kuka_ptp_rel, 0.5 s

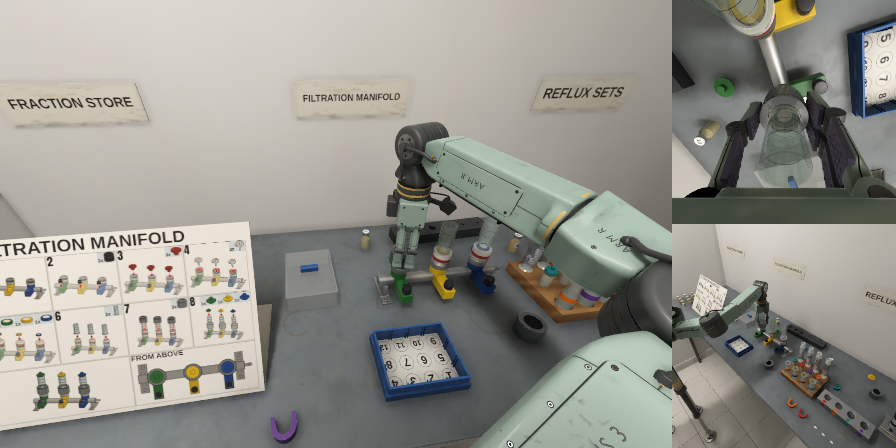R joints 75 113 -81 95 -67 96 128, 686 -197 973, 0 -1 -100, -97 25 0, 50. Torso joints 604. Base. Camera 245 -8 1353, 83 -7 -55, -8 -100 0

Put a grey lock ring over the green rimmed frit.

PTP_REL {A1 0.19, A2 0.22, A3 -0.23, A4 0.22, A5 0.12, A6 -0.44, A7 28.43}
GRIP(37.5)
SET_torso({t1 1.0})
